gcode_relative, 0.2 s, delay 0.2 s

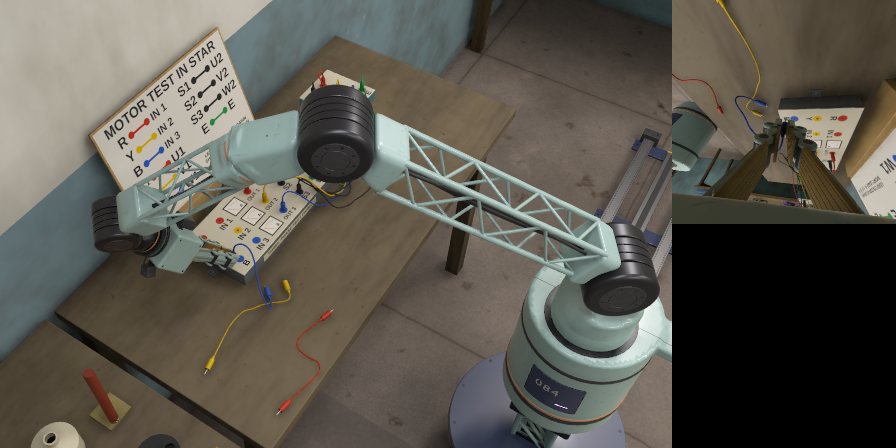R 348 -737 919, -56 19 -81, -26 -96 -5, 10. Base. Camera 1029 17 2281, -51 -35 -78, -55 83 -1

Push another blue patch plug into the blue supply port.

G91 G1 X-5.3 Y-2.8 Z-7.4 A-0.1 B0.3 C0.1 S0.0
